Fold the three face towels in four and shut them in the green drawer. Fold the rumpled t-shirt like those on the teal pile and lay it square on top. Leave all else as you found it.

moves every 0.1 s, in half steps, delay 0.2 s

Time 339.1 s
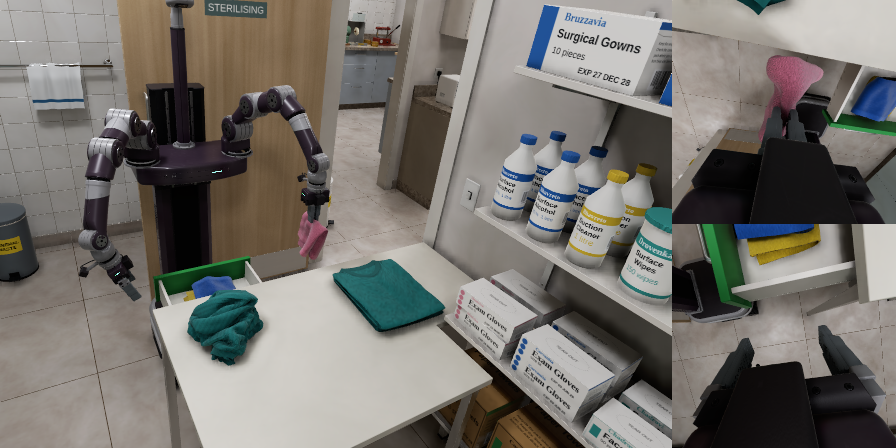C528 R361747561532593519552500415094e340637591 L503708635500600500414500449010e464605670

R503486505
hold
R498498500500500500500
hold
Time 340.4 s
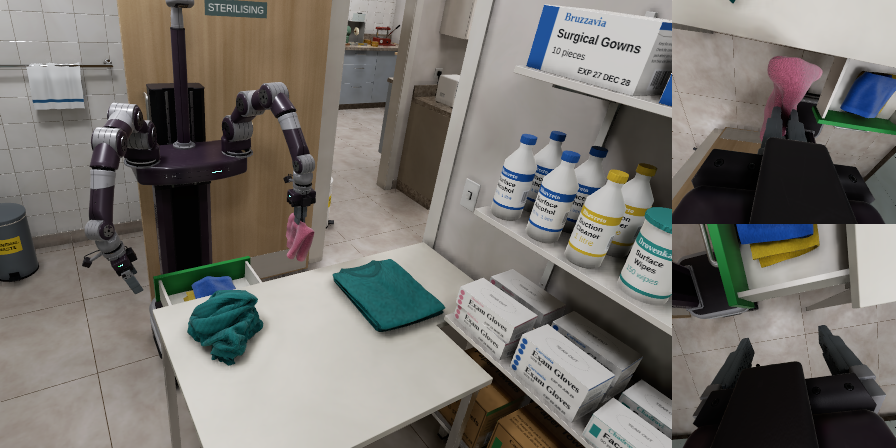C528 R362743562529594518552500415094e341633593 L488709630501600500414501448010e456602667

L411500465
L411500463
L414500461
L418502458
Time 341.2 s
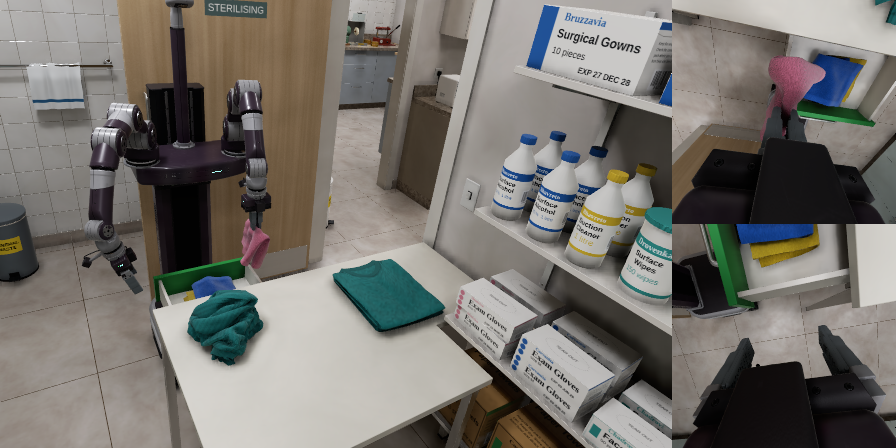C528 R362743562529594518552500415094e341633593 L448710611500600500414501448010e433602655

L423518453
L425520453
L429522458
L432522461
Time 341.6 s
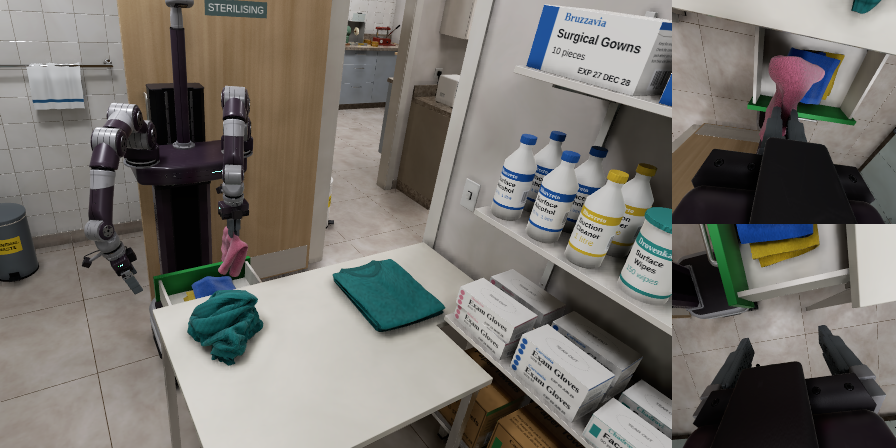C528 R362743562529594518552500415094e341633593 L431714600500600500414501448010e423608648

L438520464
L443520467
L445520467
L447520468
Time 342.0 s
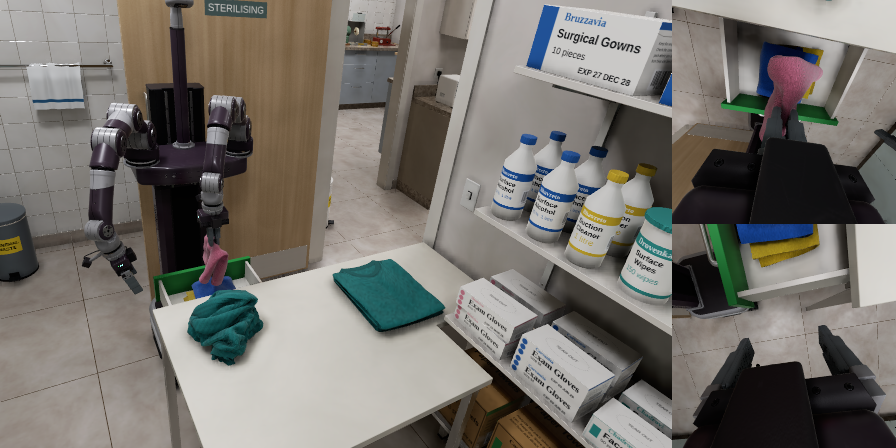C528 R362743562529594518552500415094e341633593 L418719593500600500414500449010e417614644

L451520470
L462520477
L472522485
L487524493
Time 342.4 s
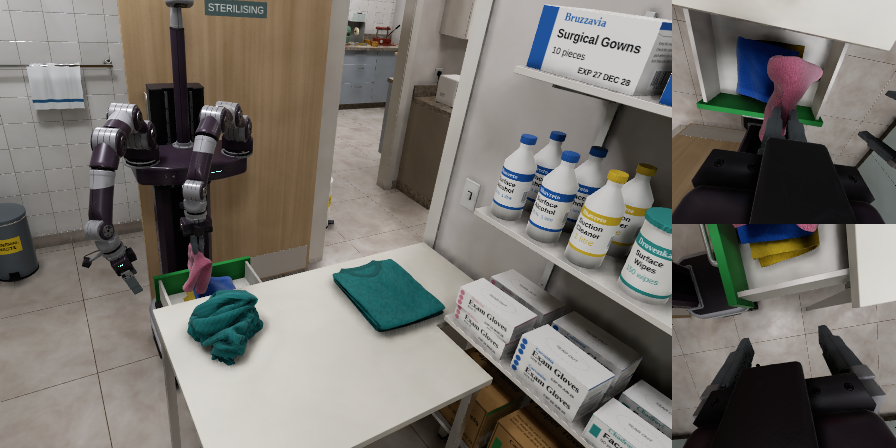C528 R362743562529594518552500415094e341633593 L405724585500600500414500449010e409624639

L502524502
L516528511
L525532519
L528534522
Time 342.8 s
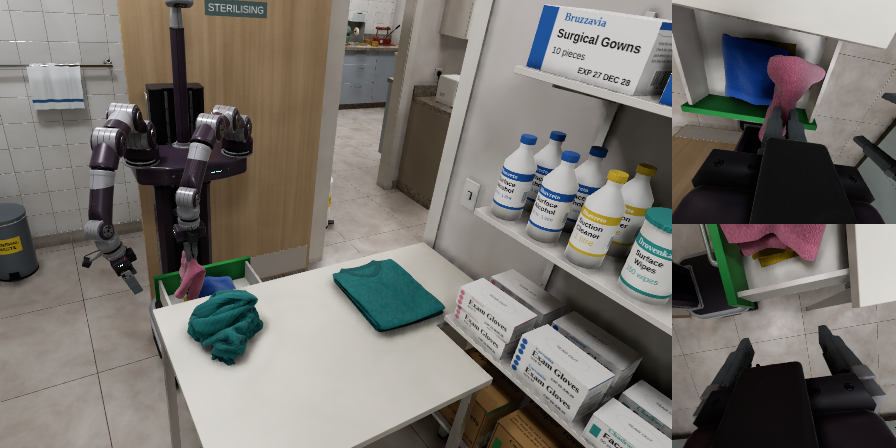C528 R362743562529594518552500415094e341633593 L403730583500600500414500449010e409629637

L530534522
L530532522
L532532522
L534532523
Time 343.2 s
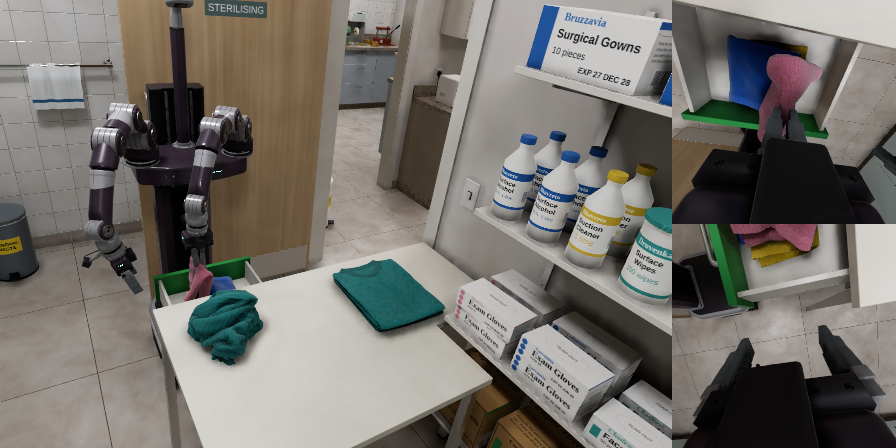C528 R362743562529594518552500415094e341633593 L408737587500600500414500449010e411631637

L536532523
L538532525
L536530525
L536530525
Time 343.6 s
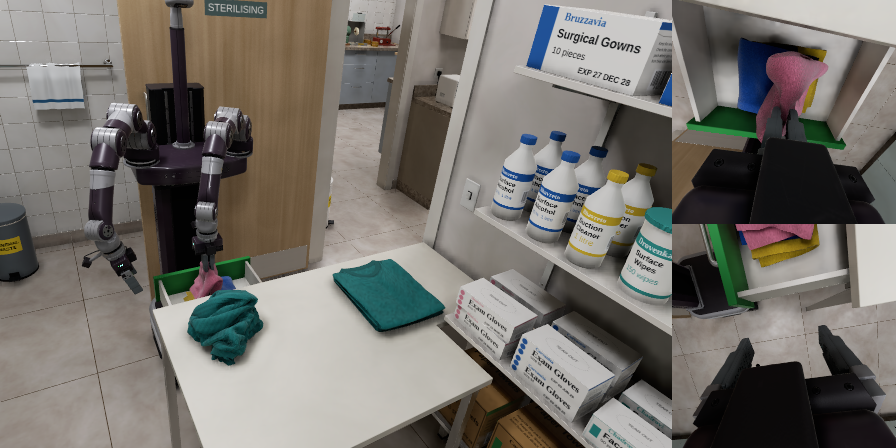C528 R362743562529594518552500415094e341633593 L417745592500600500414500449010e417635637

L536532523
L536532525
L534530525
L534528523
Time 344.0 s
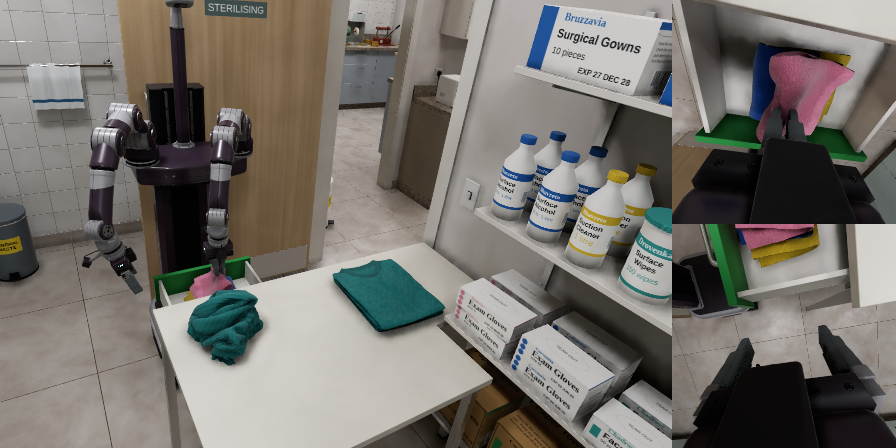C528 R362743562529594518552500415094e341633593 L424753597500600500414500449010e422639637

L534528523
L532526522
L529522520
L522514514
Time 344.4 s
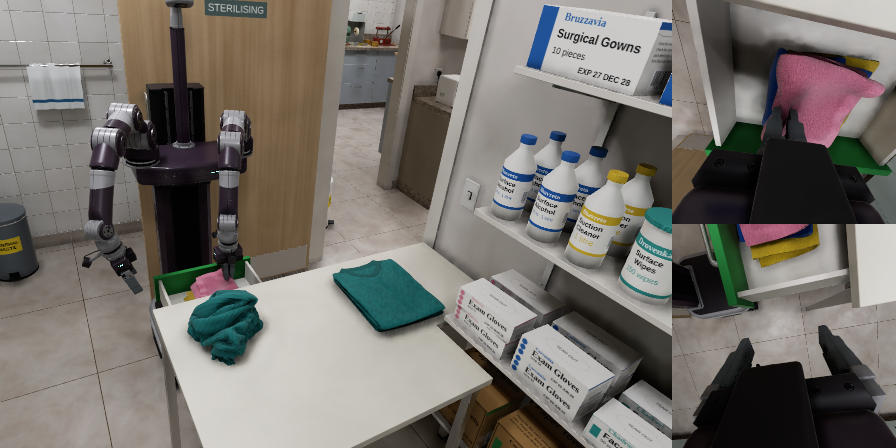C528 R362743562529594518552500415094e341633593 L432760601500600500414500448010e428643637

L516508511
L507504507500498498500
hold
hold
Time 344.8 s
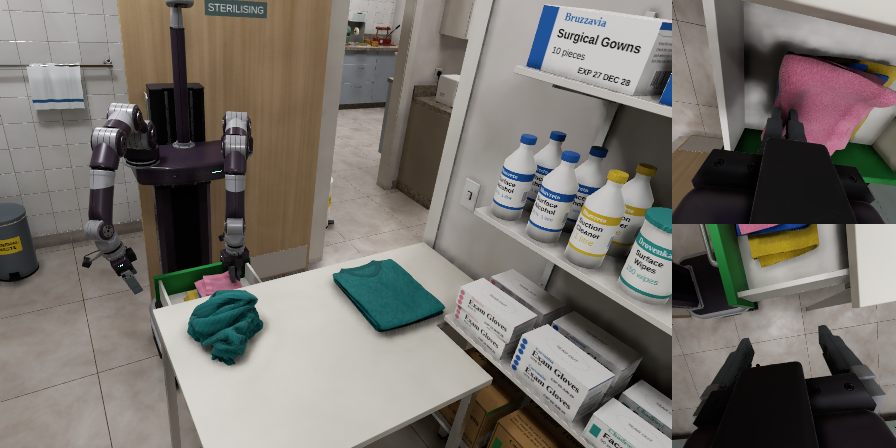C528 R362743562529594518552500415094e341633593 L436763603500600500414500449010e430644637

L502498502
hold
hold
L504498503
L505498505
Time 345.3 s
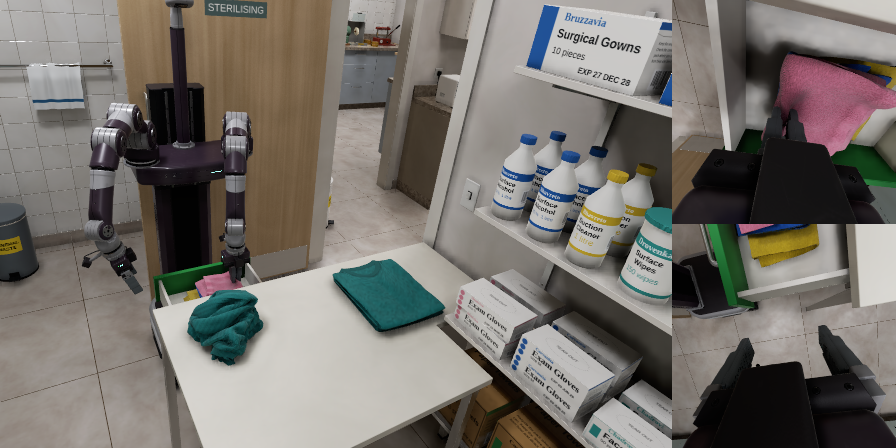C528 R362743562529594518552500415094e341633593 L436763604500600500415500448010e430645637

hold
L502498502
hold
hold
hold
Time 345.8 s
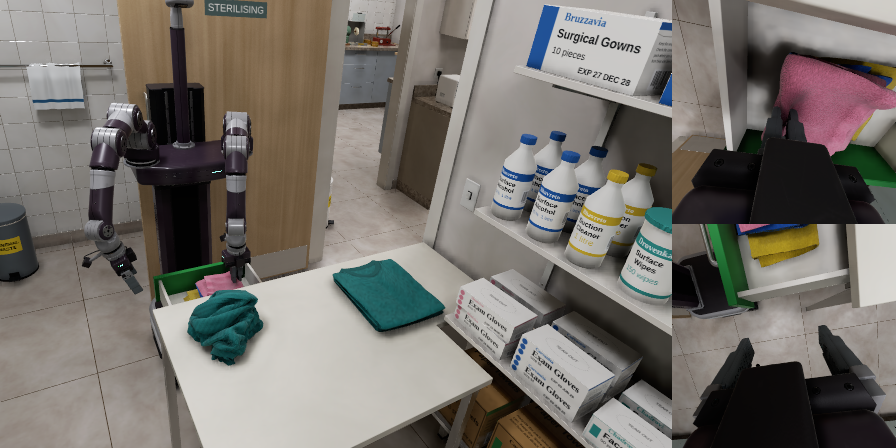C528 R362743562529594518552500415094e341633593 L437763604500600500415500448010e430645638

L502498502500500500535
hold
hold
hold
hold
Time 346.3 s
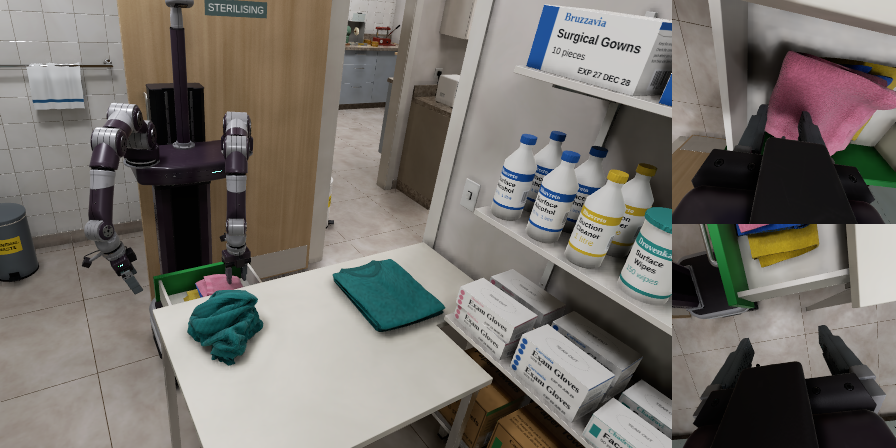C528 R362743562529594518552500415094e341633593 L437763604500600500414500448045e430645638

hold
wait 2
L498498502
hold
hold
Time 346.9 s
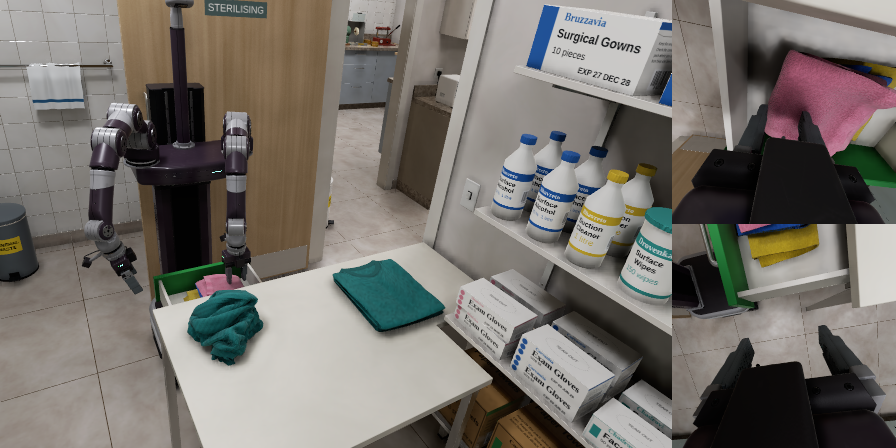C528 R362743562529594518552500415094e341633593 L437763604500600500415500448045e430645637

hold
hold
L501488504500500500540
L501478504500500500540
L502468502500500502531
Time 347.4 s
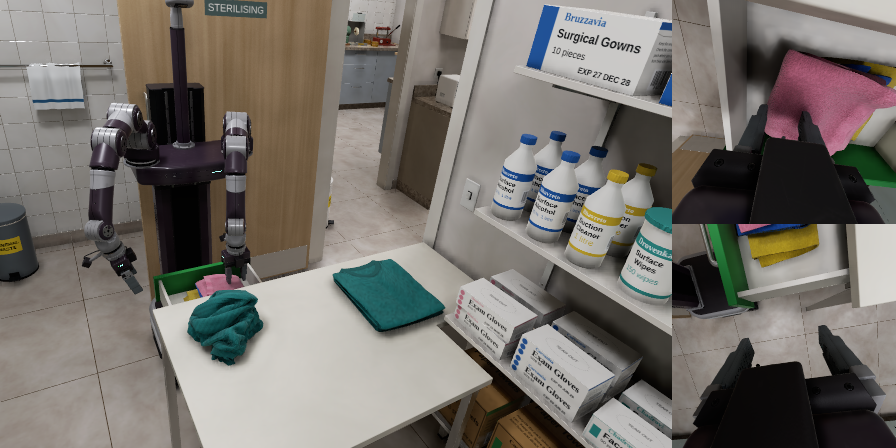C528 R362743562529594518552500415094e341633593 L437763604500600500415500448048e430645637

L502460502
L501454504
L501448504500500500500
L499434506
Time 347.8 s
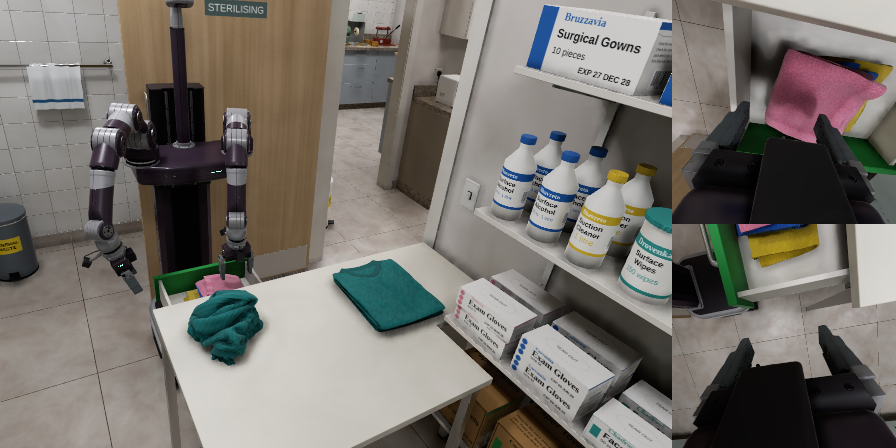C528 R362743562529594518552500415094e341633593 L437755604499600500414500448094e430639638

L499422508
L498410510
L498408512
L496426509
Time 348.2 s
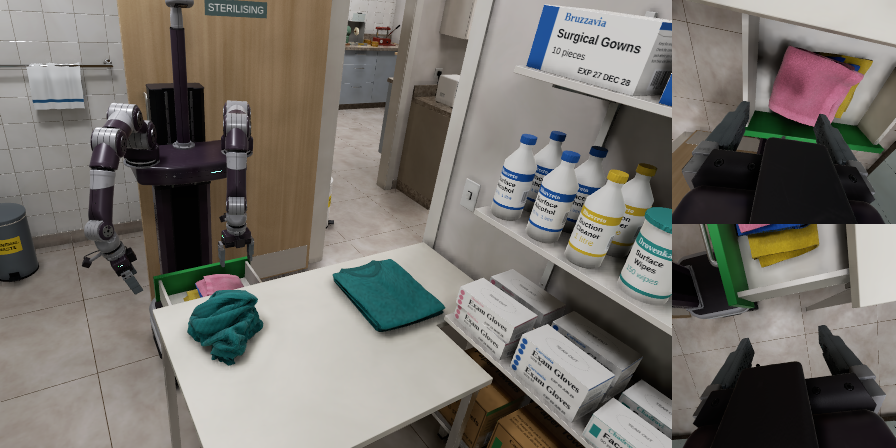C528 R362743562529594518552500415094e341633593 L436738605500600499414499448094e429622643

L497450507
L499472504
hold
hold
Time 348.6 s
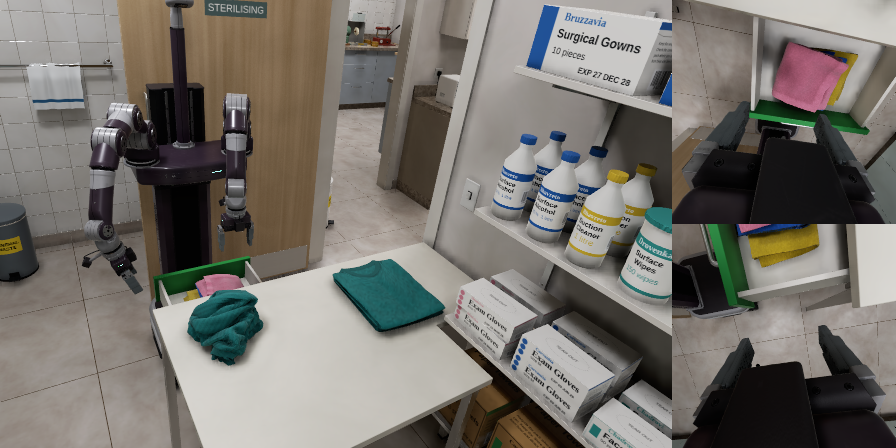C528 R362743562529594518552500415094e341633593 L436726606500600499414499448094e428612647

hold
L486502518500500500460
L471506535500500500460
L454510550500500500460
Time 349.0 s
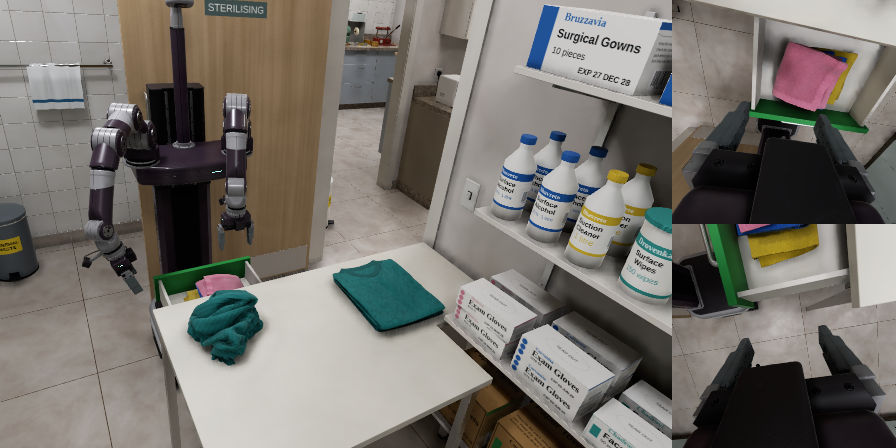C528 R362743562529594518552500415094e341633593 L435726608500600500415500448073e428612648

L441514564500500500460
L438514570500500500479
L438514570
L441516564500500500500
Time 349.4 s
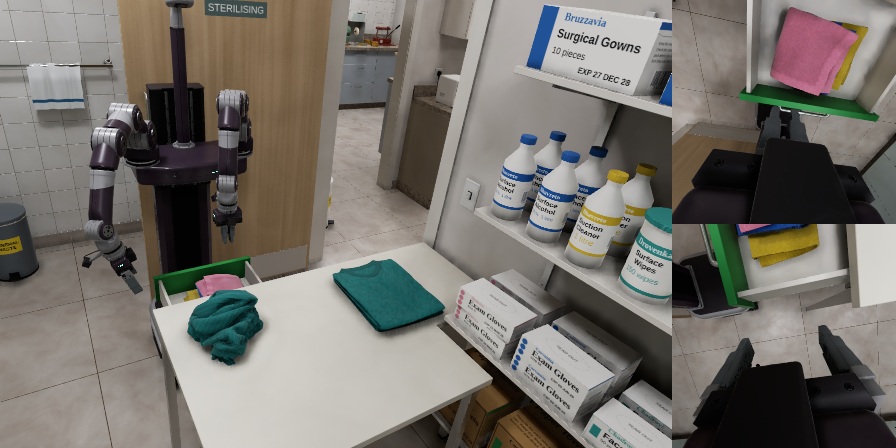C528 R362743562529594518552500415094e341633593 L425729618500600500414500448012e423610649

L444518559
L452522548
L458530541
Re500502502 L461546535e463536479
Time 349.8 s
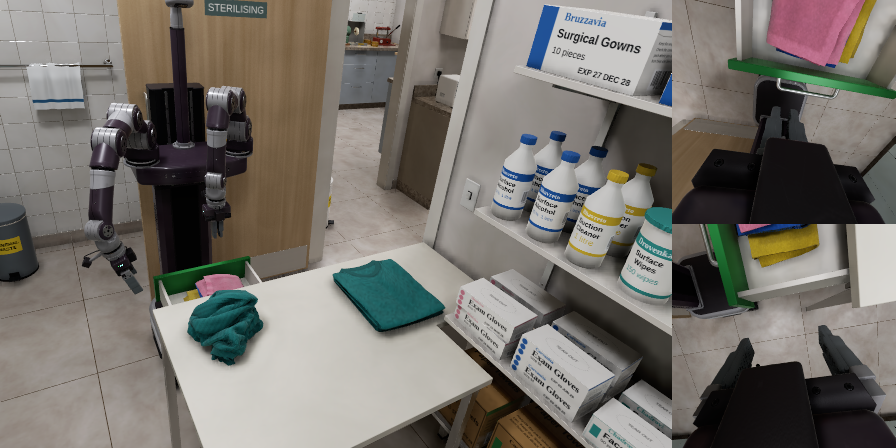C528 R362743562529594518552500415094e341633593 L411734632500600500415500448012e412609652

L462560529e464550473
L465570524e465564469
L472574519e467570471
L482568511
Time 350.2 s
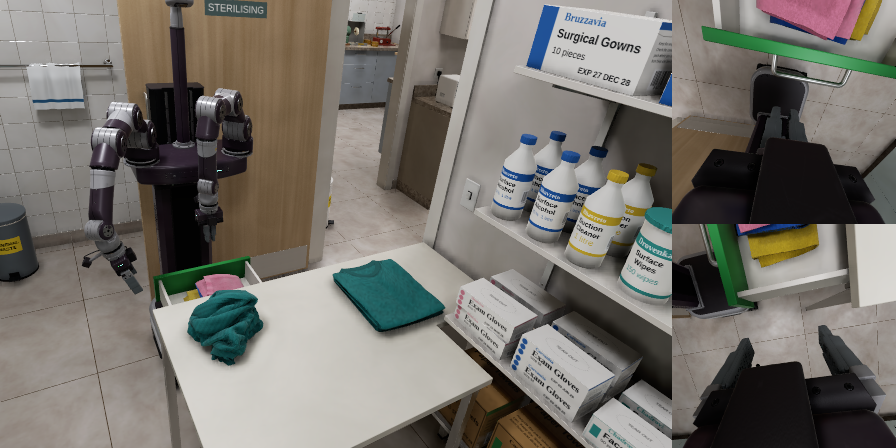C528 R362743562529594518552500415094e341633593 L403744638500600500415500448012e406616648

L491558504498500500500
L498550502496500499500
L500544500496500499500
L498540500496500499500
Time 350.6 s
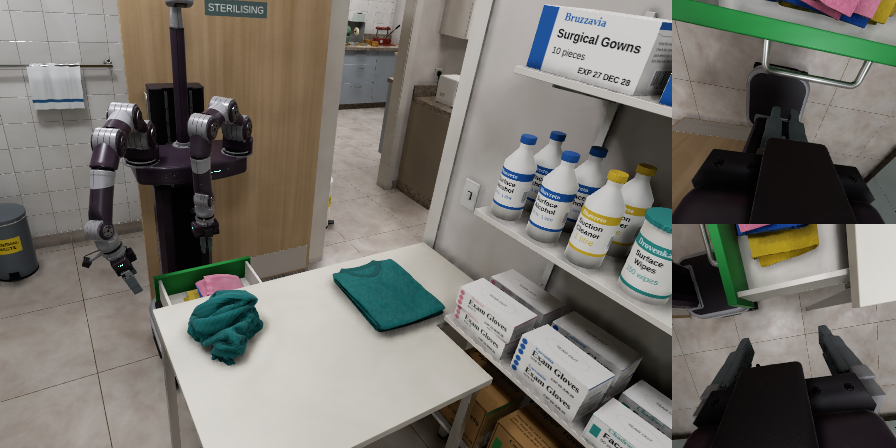C528 R362743562529594518552500415094e341633593 L400760640501600499415500448012e400633643

L498538500496500497500
L500538500496500497500
L500536500496500499500
L502528500496500499500
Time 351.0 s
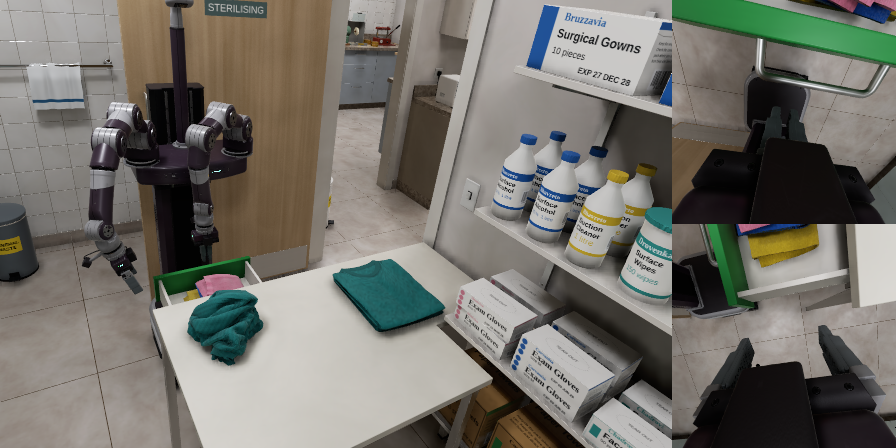C528 R362743562529594518552500415094e341633593 L399769639502600497415501448012e398642641

L502518502
L500508500
L500502502
hold
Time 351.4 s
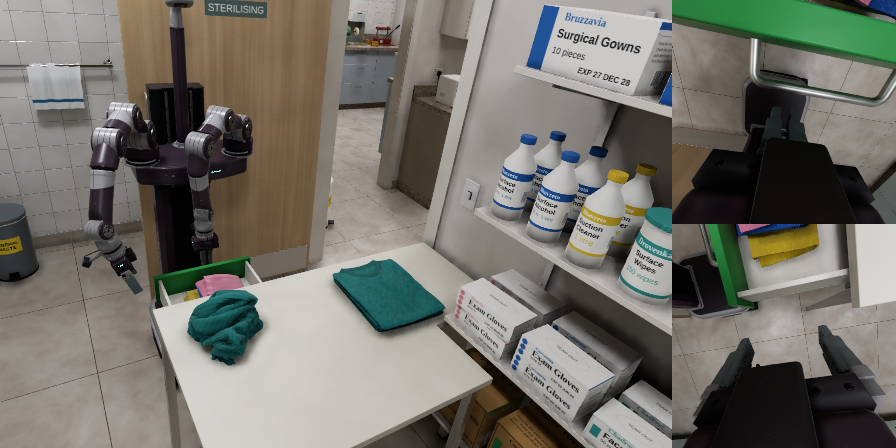C528 R362743562529594518552500415094e341633593 L399774639503600496415500448012e397647641

hold
L505498497498500500500
L508498489
L512498482496500497500
L515500476
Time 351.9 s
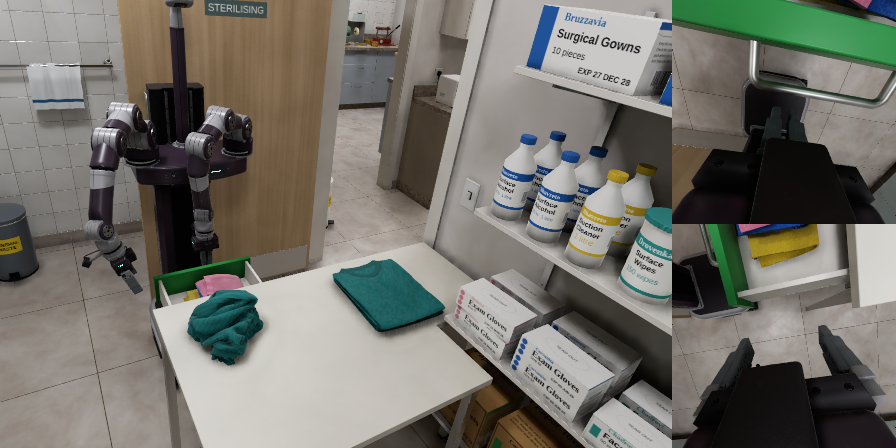C528 R362743562529594518552500415094e341633593 L400774638503600495415500448012e398647641

L515500474496500497500
L515500476494500497500
L515498472
L518498467492500499500
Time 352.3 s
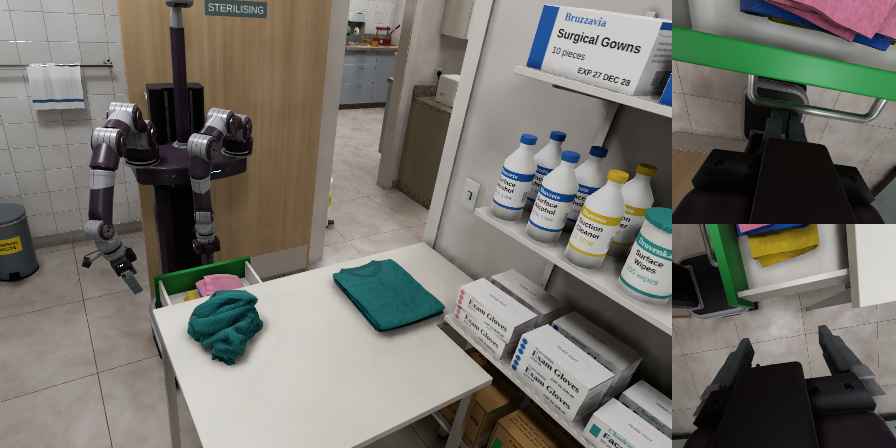C528 R362743562529594518552500415094e341633593 L402774633505600494415501448011e400648639

L519498465492502499500
L519498463493502497500
L519498463493500497500
L517498465493500497500
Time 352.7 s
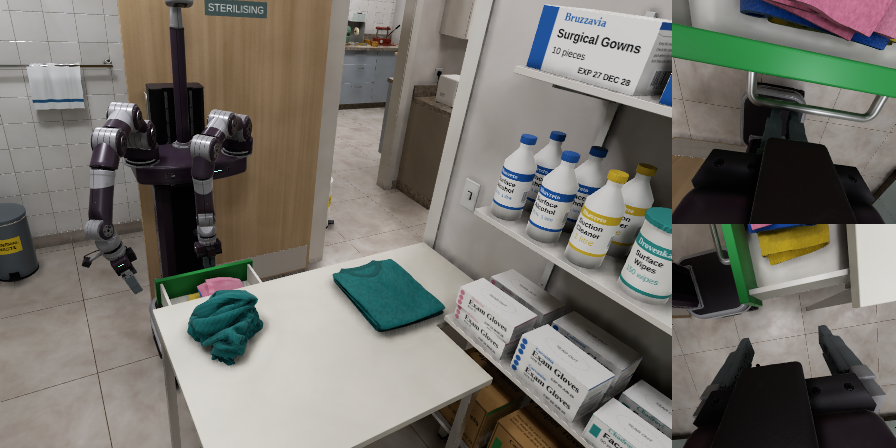C528 R362743562529594518552500415094e341634593 L406775627506599491414500448012e403648637

L517498465493500497500
L517498463491500496500
L518498461
L517498463493502497500
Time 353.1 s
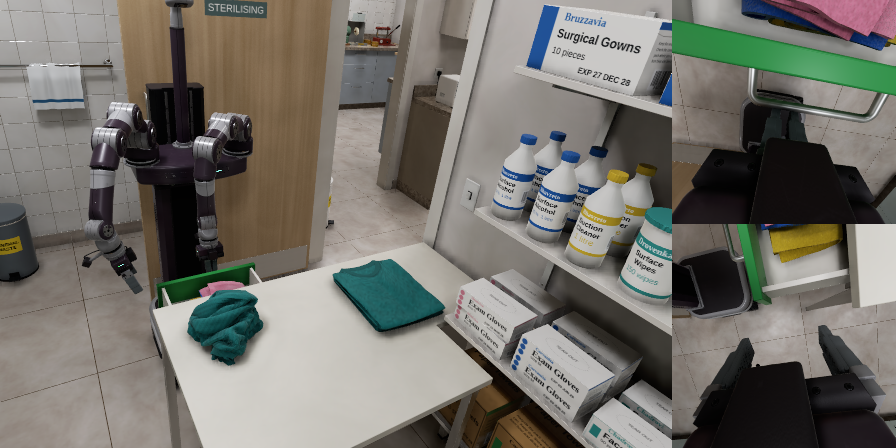C528 R362743562529594518552500415094e341634593 L410775622508599488415501448012e406649636

L518498461491502496500
L515498462
L513496466492502499500
L509496473
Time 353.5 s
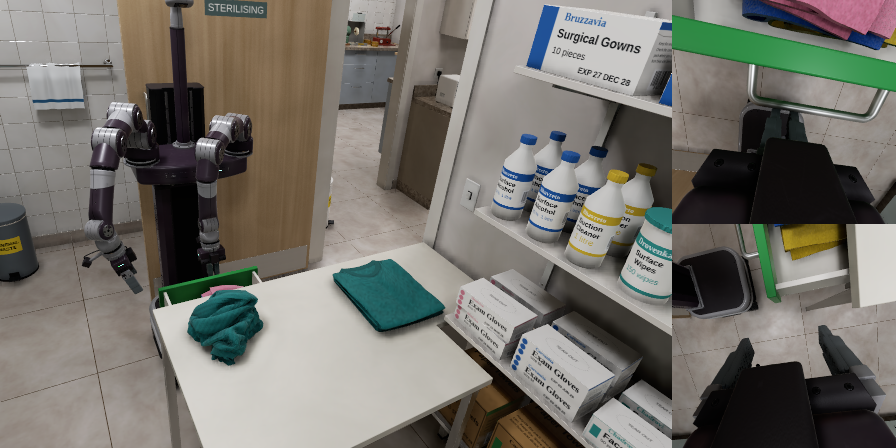C528 R362743562529594518552500415094e341634593 L413775616510598485415501448012e408650635

L506496479
hold
hold
hold
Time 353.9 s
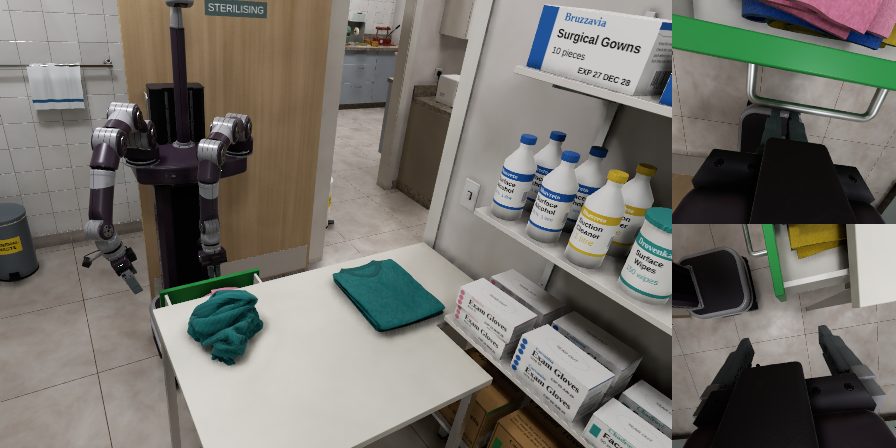C528 R362743562529594518552500415094e341634593 L414775614510598484415501448012e409650634

L504496480494500499500
L509496473
L513496466493502497500
L516496460491502496500
L516494458491502496500
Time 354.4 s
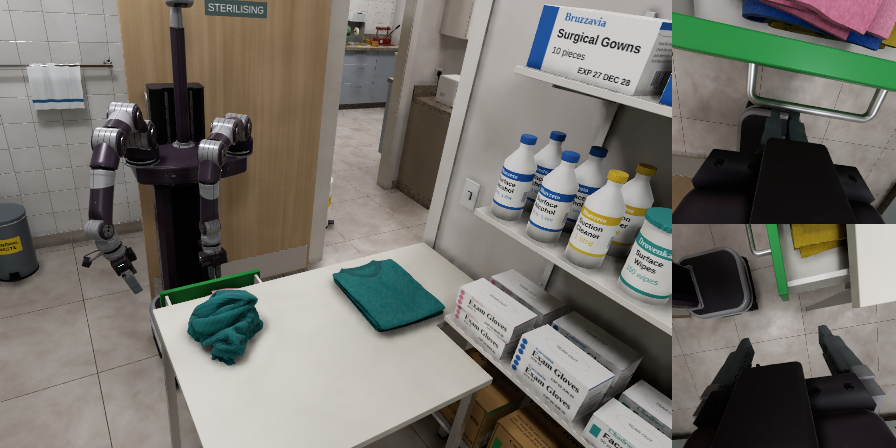C528 R362743562529594518552500415094e341634593 L415775612511598483415501448012e410650634

L516494458491502496500
L516494456490502498500
L516492456490502498500
L516492456491502496500
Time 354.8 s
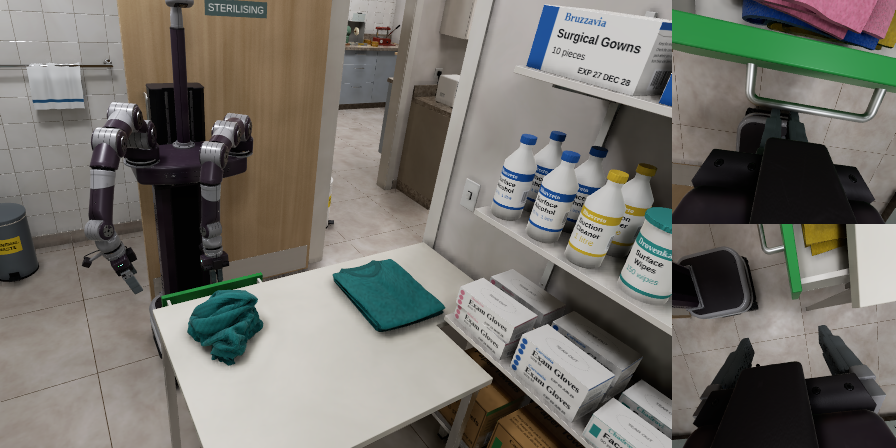C528 R362743562529594518552500415094e341634593 L419775605513597479415500448012e412652633

L516492456491502496500
L516490456491502496500
L516490456491502496500
L517490454491502496500
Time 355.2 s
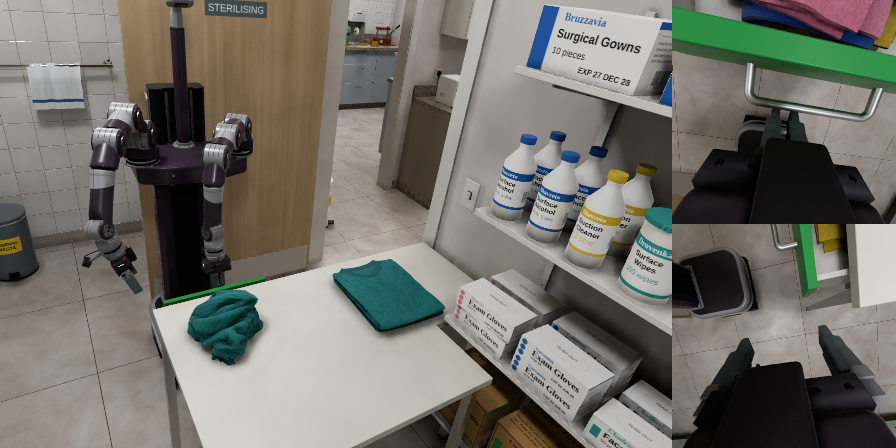C528 R362743562529594518552500415094e341634593 L422775600514596476415500448012e414653633

L517490454491502496500
L516490456491502496500
L516488456491502496500
L513488462491500496500
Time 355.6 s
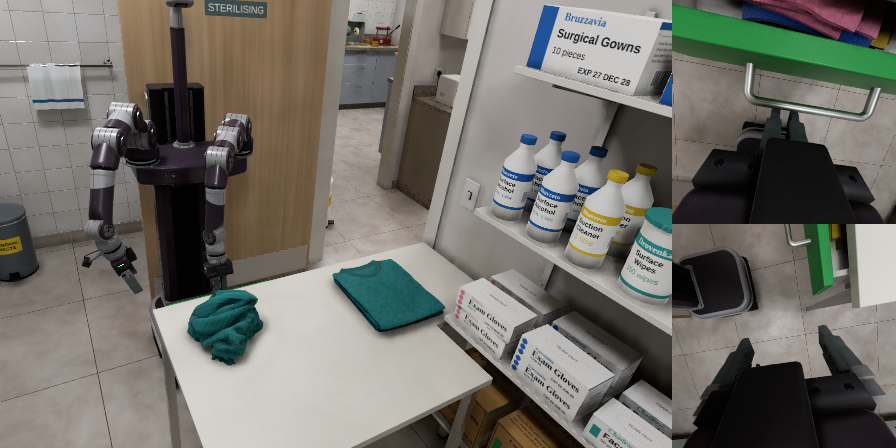C528 R362743562529594518552500415094e341634593 L426775593516595473415500448012e416655633

L510488467
L504488476494502497500
hold
hold
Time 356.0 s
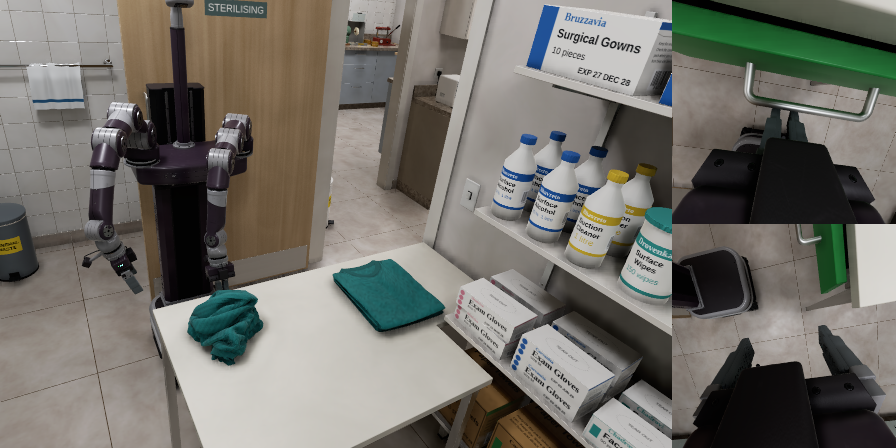C528 R362743562529594518552500415094e341634593 L428775590518594471415500447012e417656633

hold
L502488480494502499500
L504488476
L505488474
L505488474
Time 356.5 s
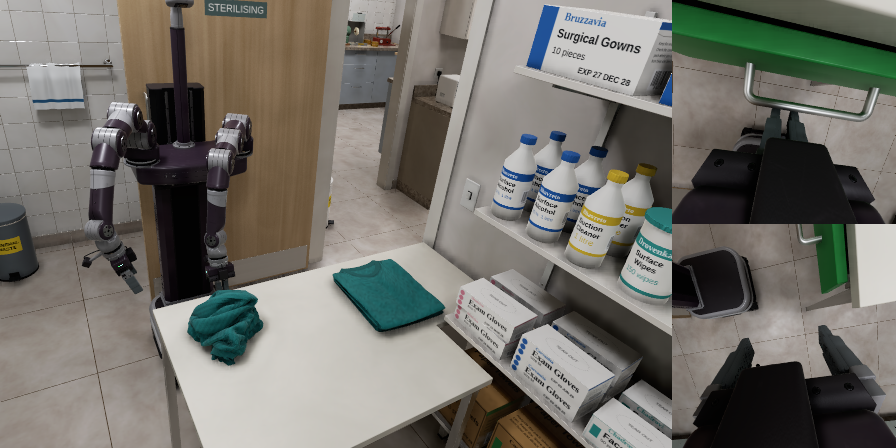C528 R362743562529594518552500415094e341633593 L428775589518594471415500448012e417657633

L504488476
L504486476
L504486476
L505486474
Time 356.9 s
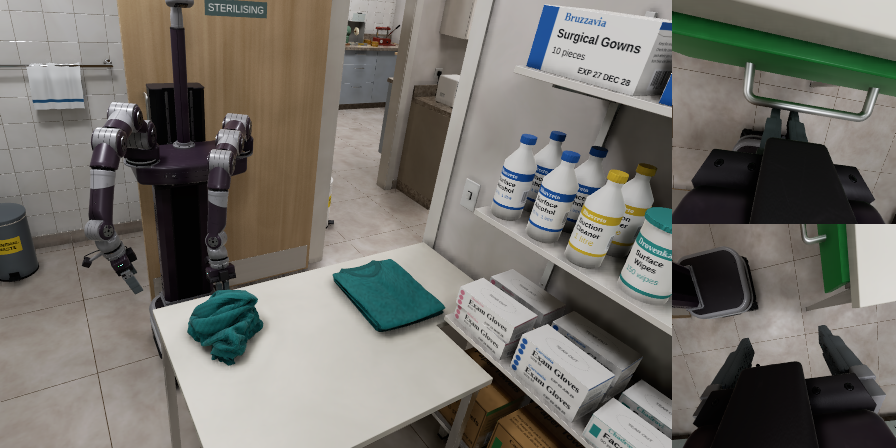C528 R362743562529594518552500415094e341634593 L429775588518594471415500448012e418658633

L505486474493502497500
L505486474
L505486474
L504486476
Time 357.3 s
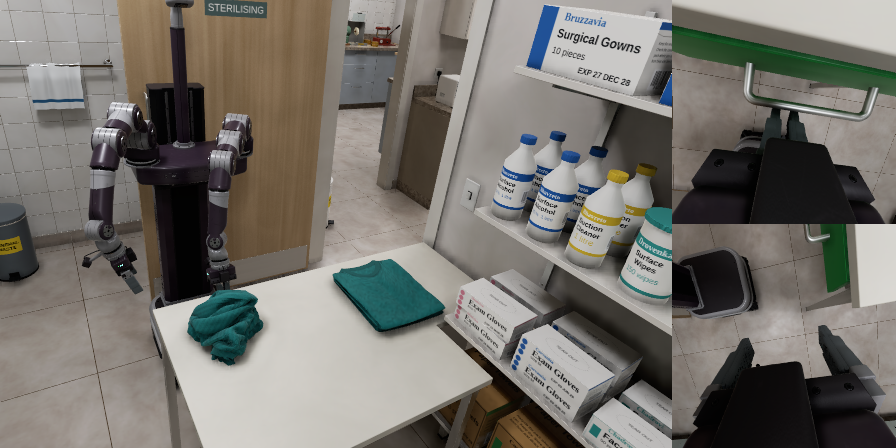C528 R362743562529594518552500415094e341633593 L430775586518594470415500448012e418658633

L504486476
L507486475
L507484473
L505484474494502499500
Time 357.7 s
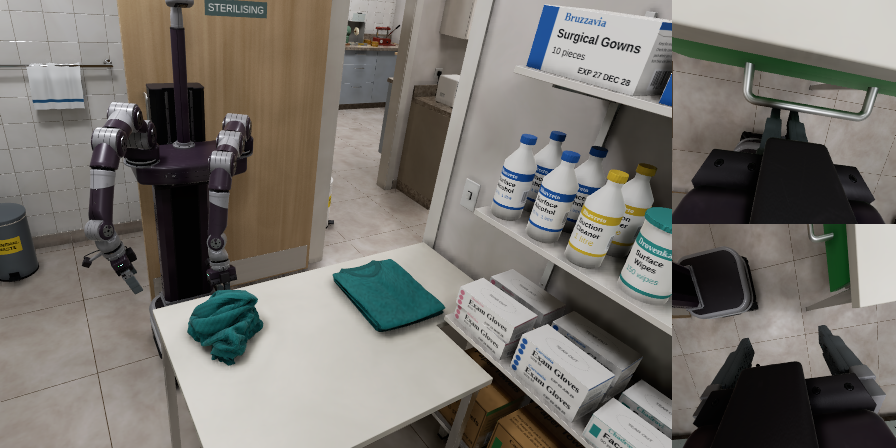C528 R362743562529594518552500415094e341633593 L431775585518594470415500448012e419659633

L505484474
L505484474
L505484474
L505484474
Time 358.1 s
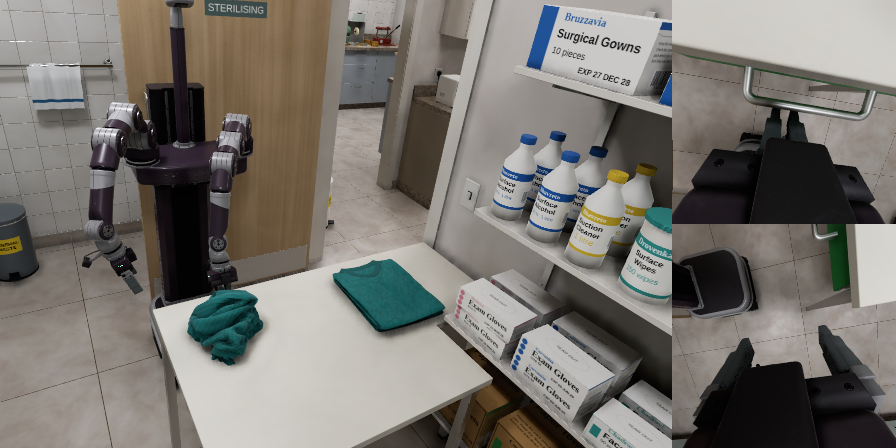C528 R362743562529594518552500415094e341633593 L432775583518594470415500448012e420660633

L507484475
L507484473
L500498502500500500500
hold
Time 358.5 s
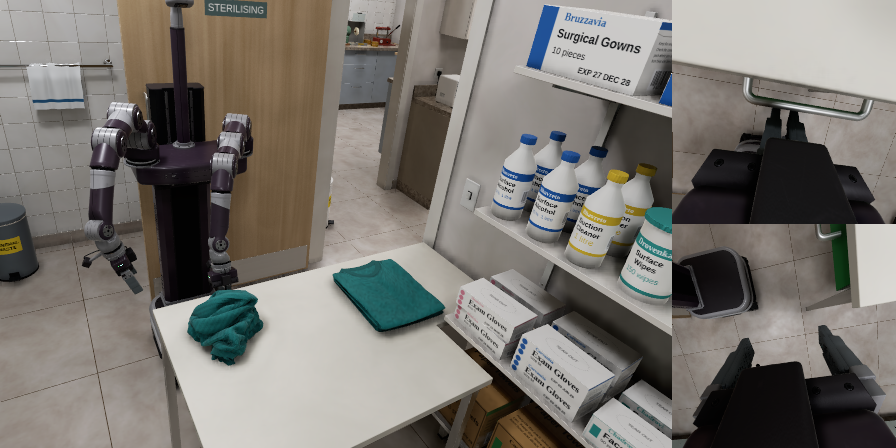C528 R362743562529594518552500415094e341633593 L433775582518594470415500448012e420660633

hold
hold
hold
hold
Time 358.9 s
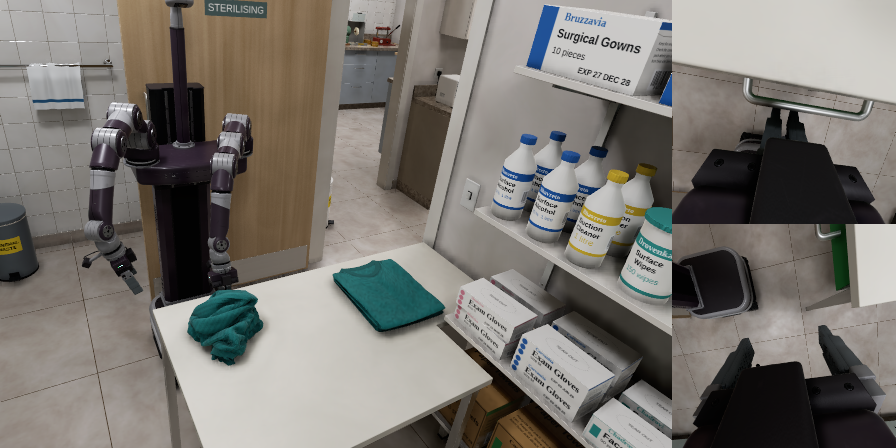C528 R362743561529594518552500415094e341633593 L433775582518594471415500448012e420660633

R501488504497506506476 L498494510498500500540
R502478509496512511500 L492492519500500500540
R504468513493518515500 L488490530500500500530
R505462515492524519500 L485488536
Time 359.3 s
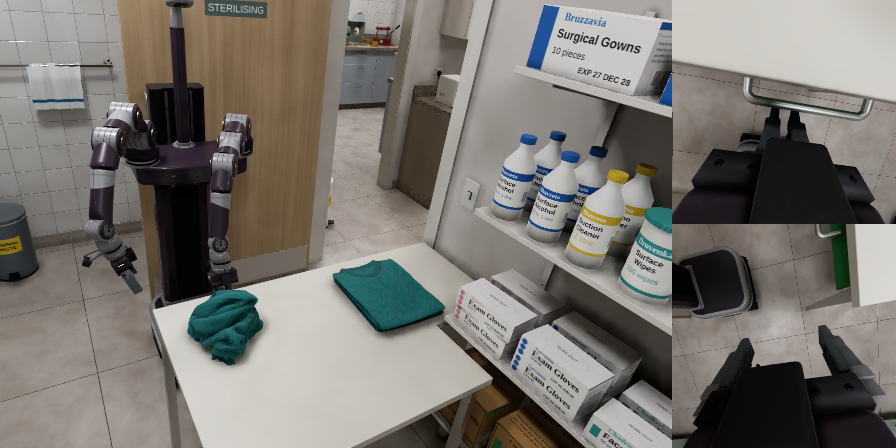C528 R362742562527595516549500413070e342630595 L432775583518594470415500448045e420659633

R505458517492526521500 L482488539
R505460517492524521500 L483488537
R503462515494524521500 L486486532
R505462515494526519500 L488486530
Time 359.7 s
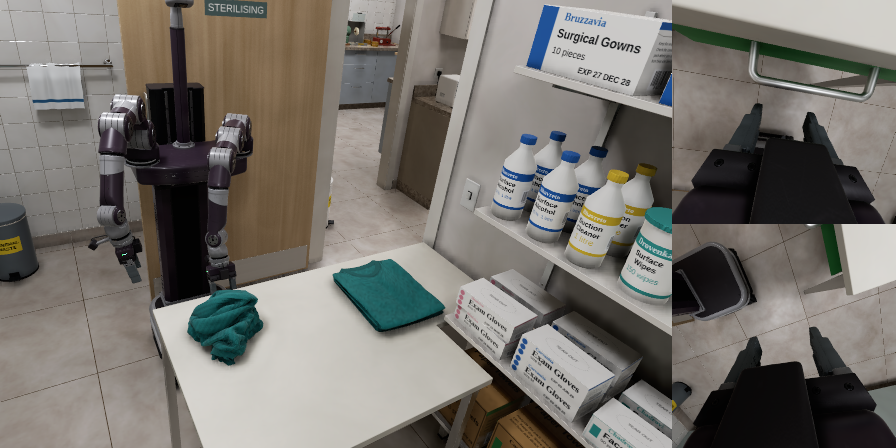C528 R363735564517598507535501406070e346621599 L429773588518594470415500448060e418655633

R507464518495530513500 L492484529
R508464520499532506500e508484514 L495480526e496476497
R510466520502534502500 L497478526
R510466520502534502500 L499478526
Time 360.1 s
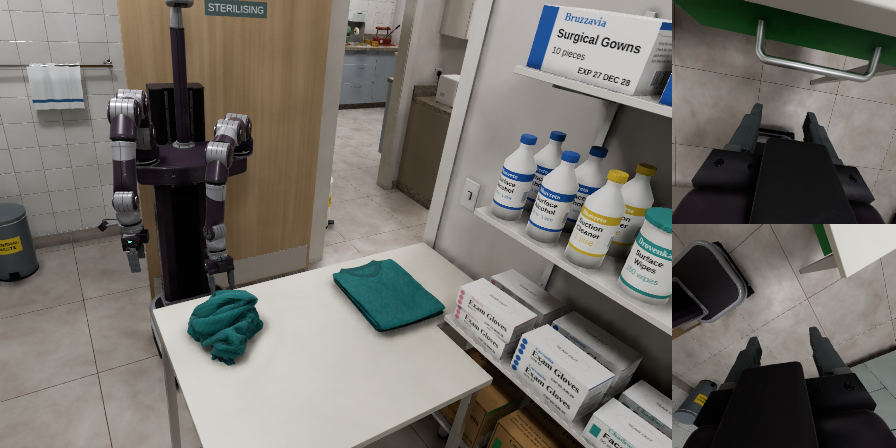C528 R364727567505600500515500401070e351612605 L427770594518594470415500448060e416650634

R510468522502534502500 L502474523
R512468523502534502500 L502472523498500500500
R512468523500534502500 L504470523
R510470522500534502500 L506470523
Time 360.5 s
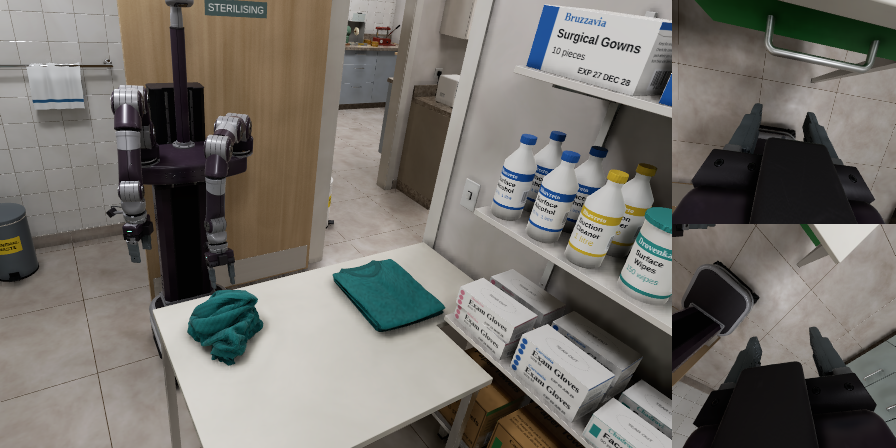C528 R367719572504600500486501401070e352604611 L426764599518594470415500448060e416642634

R510470520502532500500 L506468523500500498500
R510470520502532500500 L508468524
R510472522502534502500 L508466522
R512472523500534502500 L508466522498500500500
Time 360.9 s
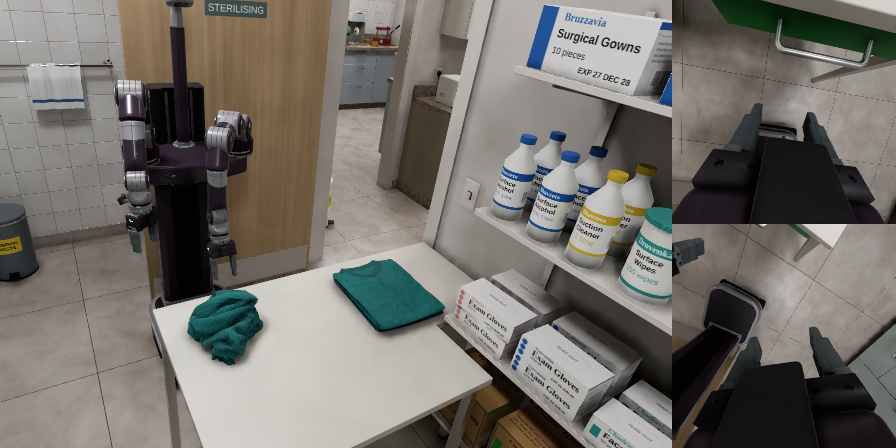C528 R369713576503600499462501408070e353599616 L427758604519593469415500448060e416635636

R512470523500534502500 L508466522
R512470523502534502500 L508466524
R510470522502534500500 L508466522
R510472520500532500500 L508466522
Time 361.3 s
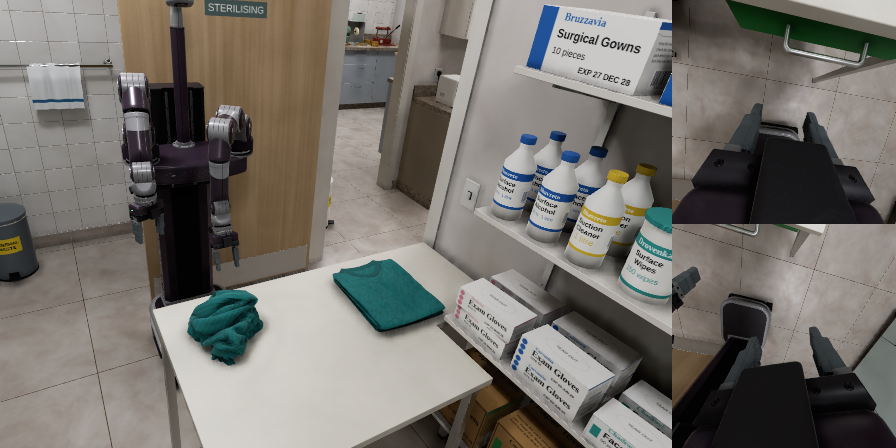C528 R371707581501600499439500421070e354594621 L429751609519593468415499448060e418628638

R510472522502532502500 L508468522500500498500
R510470520502532502500 L506468522
R509476518502526500500 L505474519
R506484513500518500500 L504484513498500500500
